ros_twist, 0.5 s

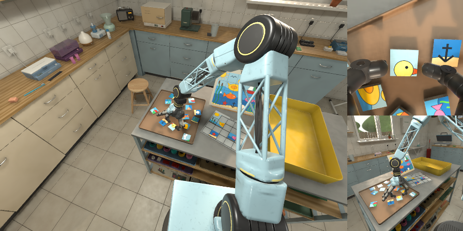R 578 298 35, -17 18 -97, 61 79 4, 49, tips 0 -38 159, 30 125 157, 0 35 161, -30 124 157. Base. Camera 16 214 844, 62 8 -78, 14 -99 0

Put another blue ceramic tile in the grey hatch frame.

twist: {linear: {x: -0.004, y: -0.002, z: -0.022}, angular: {x: 0.00, y: 0.00, z: 0.00}}
gripper: {position: 0.050}
thumb: {thumb_x: 0.000, thumb_y: 0.000, thumb_z: 0.000}
index: {index_x: 0.000, index_y: 0.000, index_z: 0.000}
middle: {middle_x: 0.000, middle_y: 0.000, middle_z: 0.000}
ring: {ring_x: 0.000, ring_y: 0.000, ring_z: 0.000}
cmd_vel: {linear: {x: 0.000, y: 0.000}, angular: {z: 0.000}}
